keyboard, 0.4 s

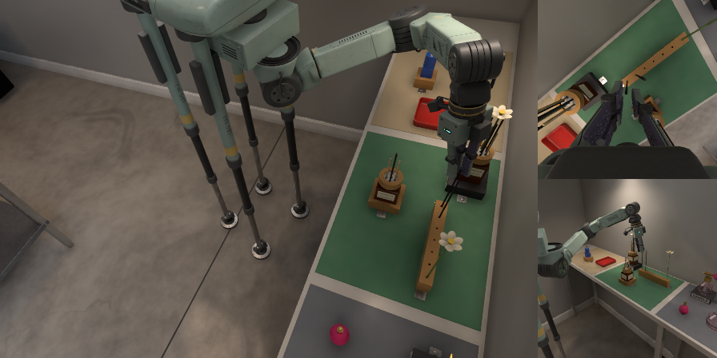R 324 679 486, 9 98 -20, -88 -2 -48, 14. Base. Camera 868, -10 81 58, 99 12 0

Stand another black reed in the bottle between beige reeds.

> x14
